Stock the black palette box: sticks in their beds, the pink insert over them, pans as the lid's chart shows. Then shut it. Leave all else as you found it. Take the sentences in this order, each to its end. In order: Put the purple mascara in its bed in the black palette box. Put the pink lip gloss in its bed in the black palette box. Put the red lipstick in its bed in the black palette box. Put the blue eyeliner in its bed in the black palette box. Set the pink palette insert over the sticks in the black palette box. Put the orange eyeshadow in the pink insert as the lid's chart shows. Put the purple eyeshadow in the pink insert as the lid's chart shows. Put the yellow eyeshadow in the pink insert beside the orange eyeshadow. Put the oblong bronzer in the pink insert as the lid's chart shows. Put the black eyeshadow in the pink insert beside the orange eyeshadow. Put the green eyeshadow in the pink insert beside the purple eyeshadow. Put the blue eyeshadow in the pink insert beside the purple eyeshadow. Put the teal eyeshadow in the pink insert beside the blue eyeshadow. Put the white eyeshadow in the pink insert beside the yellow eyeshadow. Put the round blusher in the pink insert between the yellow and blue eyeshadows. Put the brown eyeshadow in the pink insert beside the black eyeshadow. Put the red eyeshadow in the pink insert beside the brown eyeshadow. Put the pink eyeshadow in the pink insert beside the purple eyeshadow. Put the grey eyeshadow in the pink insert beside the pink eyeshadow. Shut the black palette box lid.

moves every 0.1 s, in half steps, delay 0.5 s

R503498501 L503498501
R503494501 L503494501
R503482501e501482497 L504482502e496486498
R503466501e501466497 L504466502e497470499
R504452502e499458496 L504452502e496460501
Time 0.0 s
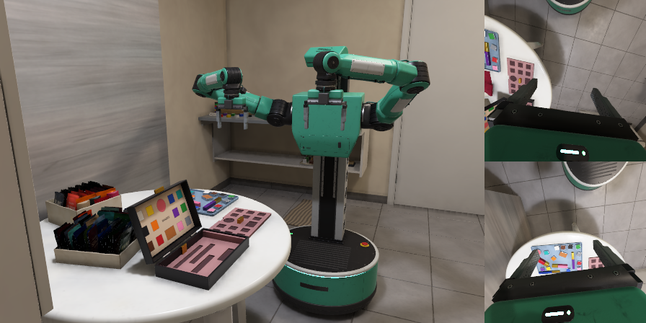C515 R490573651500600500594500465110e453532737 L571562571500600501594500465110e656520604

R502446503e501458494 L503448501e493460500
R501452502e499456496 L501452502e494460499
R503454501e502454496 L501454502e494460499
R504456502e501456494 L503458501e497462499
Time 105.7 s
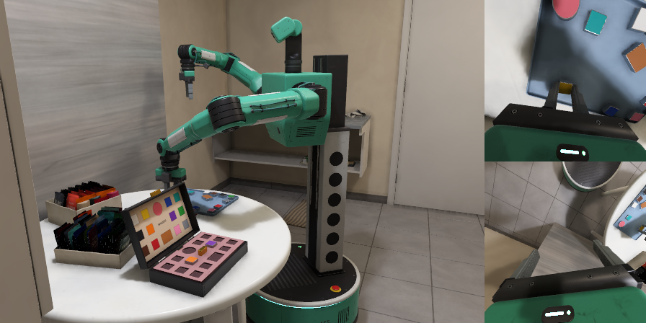C515 R434547725500600500525500403110e482506805 L430637604500600500596500471025e489543544

L585470433500502500500e583476436
L581472428499504498500e588480440
L579476424e596488442
L573476419499504498500e600494448
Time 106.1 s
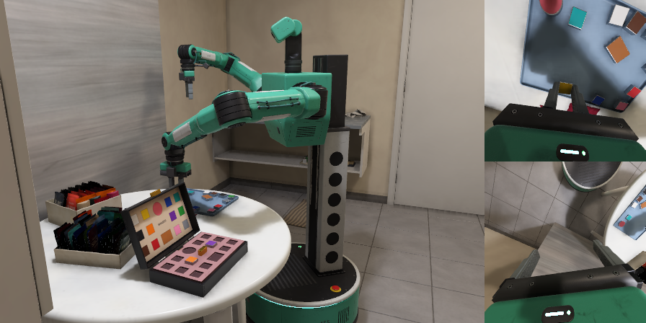C515 R434547725500600500525499403110e482506805 L438630600500600500596500471025e496539537

L567478413500504500500e603496456
L562478409500504500500
L554480405499504498500
L546486401499504498500
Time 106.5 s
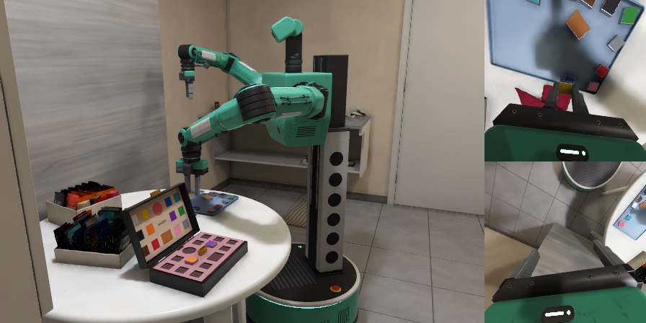C515 R434547725500600500525500403110e482506805 L456624586500600500595500469025e514534522

L534488394
L524492394500504500500e574508491
L513496392e553506496
L503498391497504499500e535508498
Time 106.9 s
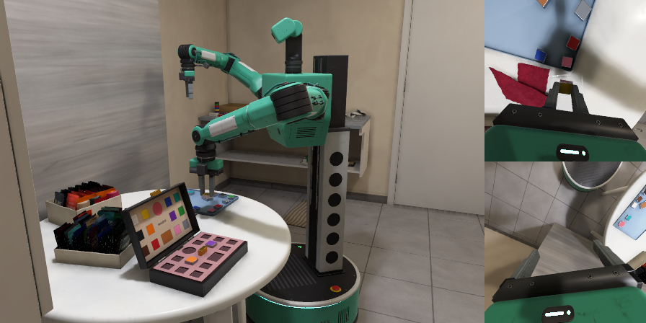C515 R434546725500600500525500403110e482506805 L470619567499600500594501466025e539533512

L493502391497504499500e519504499
L484504392498504501500
L477506395500504500500
L471508397
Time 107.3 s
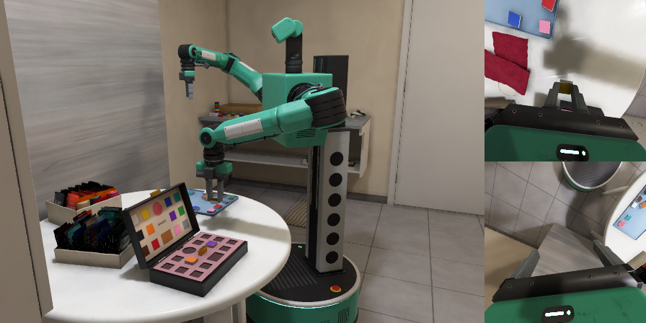C515 R434546725500600500525500403110e482506805 L478617545500600501593500463025e560536508

L463510399498504501500
L456514404
L452516405498502501500e428496508
L448518410497502499500
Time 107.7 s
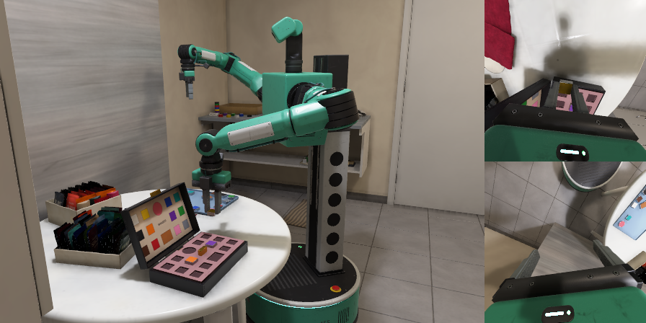C515 R434546725500600500525500403110e482506805 L477618521500600501592500460025e565537507

L453516423
L461516442
L474514465
L487514485
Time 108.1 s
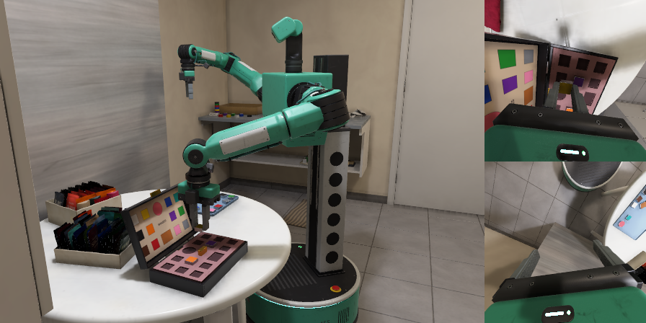C515 R434546725500600500525500403110e482506805 L470621498500600501591500458025e557537508

L497510495
L500506500
hold
hold
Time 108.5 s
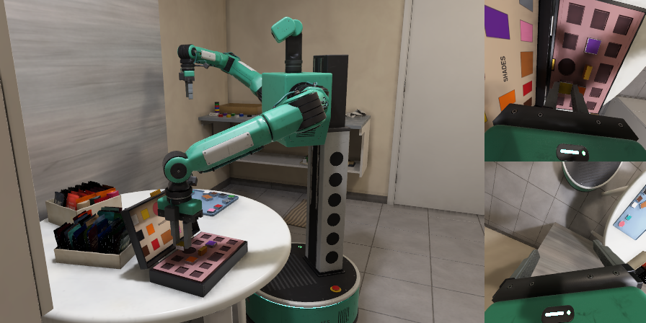C515 R434546725500600500525500403110e482506805 L460625481501600500590499457025e542539510

hold
hold
hold
L501496504
